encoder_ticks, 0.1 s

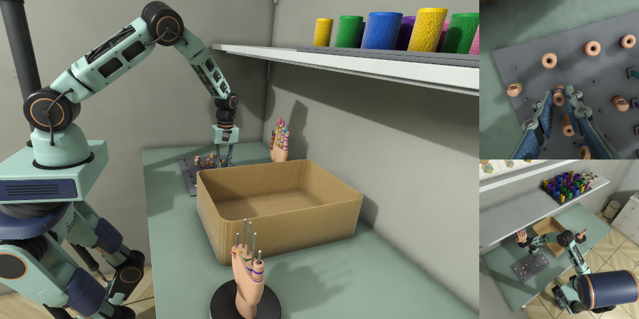R joints -6 47 25 95 -27 44 -56, 513 213 54, 0 -1 -100, -98 -18 0, 19. Torso joints 351. Base. Camera 377 -792 531, 18 90 -39, 98 -17 6
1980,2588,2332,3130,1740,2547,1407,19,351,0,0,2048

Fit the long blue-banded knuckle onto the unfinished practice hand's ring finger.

1983,2578,2337,3132,1744,2555,1404,0,351,0,0,2048
